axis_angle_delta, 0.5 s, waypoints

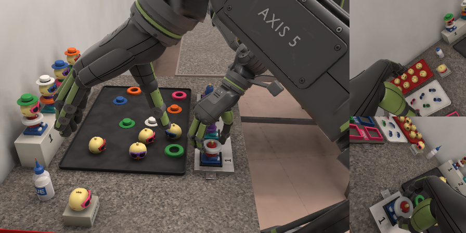R 358 29 60, 0 -1 -100, 86 51 0, 42, tips 15 18 124, 24 75 125, 6 75 125, -10 42 56, -22 42 51. L 498 309 302, 0 0 -100, -100 0 0, 96, tips 15 12 123, 21 -106 124, 4 -106 125, -13 -107 122, -28 -104 102. Base. Camera 398 653 530, 7 -84 -54, -100 -8 0

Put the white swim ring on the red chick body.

right position: 0.0 -0.1 -0.6; gripper: 4.1; thumb: 0.0 -0.1 0.0; index: 0.0 0.1 0.0; middle: 0.0 0.1 0.0; ring: 0.0 -0.1 0.0; little: 0.0 0.0 0.0
left position: 0.0 0.0 0.0
base: 0.0 0.0 0.0
